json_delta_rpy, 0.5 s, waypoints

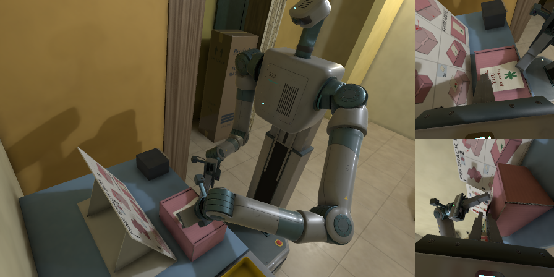R 538 60 916, 78 63 -7, -9 0 -100, 13. L 640 78 908, -1 -57 -82, -100 1 0, 0. Base. Camera 983 491 1595, -59 -60 -55, -76 63 13

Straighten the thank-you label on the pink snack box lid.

{"right": {"position": {"x": -29.3, "y": -7.2, "z": 2.4}, "rotation": {"roll": 0.1, "pitch": -0.3, "yaw": 0.9}}, "left": {"position": {"x": 0.2, "y": -0.1, "z": 0.1}, "rotation": {"roll": -0.1, "pitch": -0.1, "yaw": 0.6}}, "base": {"forward": -0.1, "left": 0.1, "turn_left": 0.0}}
